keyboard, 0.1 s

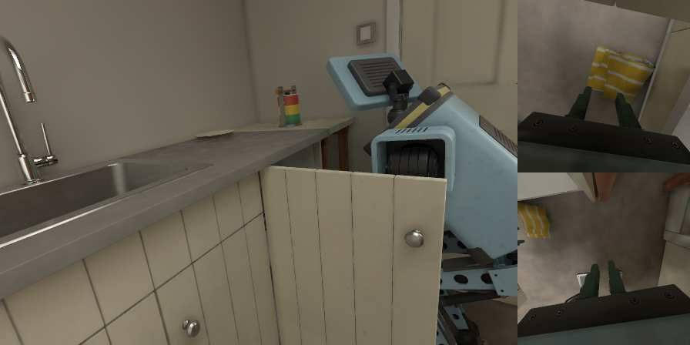R 370 667 1067, 4 100 -2, 48 0 87, 17. L 122 924 802, -1 100 0, -74 -1 67, 44. Base. Camera 1064, -3 26 96, 99 12 0

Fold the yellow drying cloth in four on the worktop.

R> d1 f2 s1 L> f2 s1
